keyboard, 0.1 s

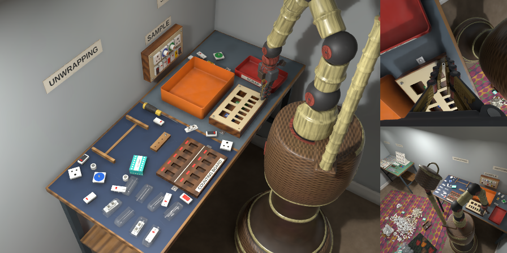R 354 1409 1454, 0 100 0, 53 0 -85, 7. Base. Camera 1474, 0 75 66, 100 0 0

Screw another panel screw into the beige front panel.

> a1 w1 e12 x7
